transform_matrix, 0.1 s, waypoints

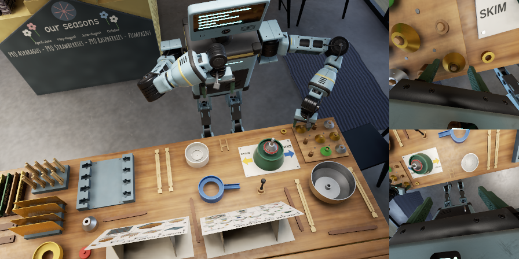R 357 -78 495, 0 0 -100, 0 -100 0, 110. L 327 401 43, 0 0 -100, -49 -87 0, 68. Base. Camera 1189 -226 1469, -56 2 -83, 15 98 -8
right matrix: 1.000 0.000 0.001 0.357 0.000 -1.000 0.002 -0.078 0.001 -0.002 -1.000 0.495; gripper: 0.110
left matrix: 0.872 -0.489 0.001 0.327 -0.489 -0.872 0.001 0.401 0.000 -0.001 -1.000 0.043; gripper: 0.068
base: 0.000 0.000 0.000

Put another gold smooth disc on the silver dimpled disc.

right matrix: 1.000 0.000 0.001 0.357 0.000 -1.000 0.000 -0.078 0.001 0.000 -1.000 0.494
left matrix: 0.872 -0.489 0.000 0.326 -0.489 -0.872 -0.004 0.401 0.002 0.003 -1.000 0.029
